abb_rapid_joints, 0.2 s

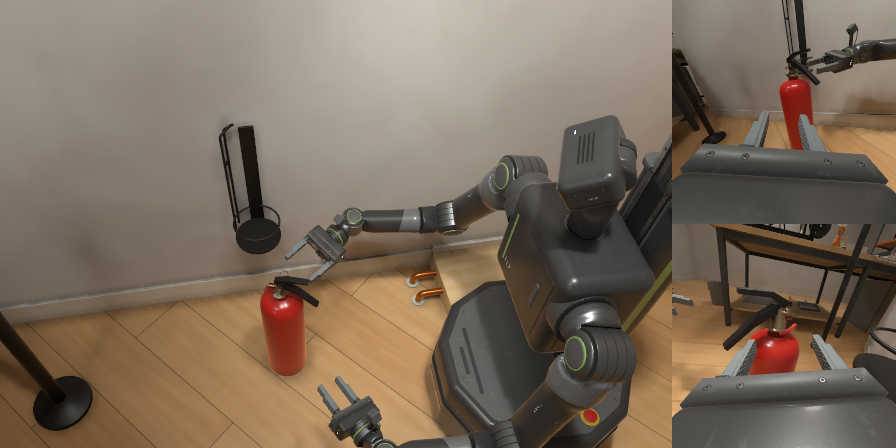R joints 11 25 84 103 -41 -92, 617 -255 396, 76 64 -7, 64 -73 25, 80. L joints 13 6 78 96 -59 76, 571 82 360, 48 -88 0, -85 -46 -26, 42. Torso joints 214. Camera 646 694 1697, -8 -64 -76, -99 11 1
T_ROB_R: MoveAbsJ [10.7,25.0,84.0,102.9,-41.0,-92.1], vmax, fine, tool0;
T_ROB_R: g_MoveTo 80.2;
T_ROB_L: MoveAbsJ [12.6,6.5,78.5,96.2,-59.4,75.5], vmax, fine, tool0;
T_ROB_L: g_MoveTo 42.4;
Set_torso [213.6];

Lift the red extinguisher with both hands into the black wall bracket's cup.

T_ROB_R: MoveAbsJ [13.1,25.0,80.5,105.3,-44.1,-94.4], vmax, fine, tool0;
T_ROB_L: MoveAbsJ [12.6,6.5,78.5,96.2,-59.4,75.6], vmax, fine, tool0;
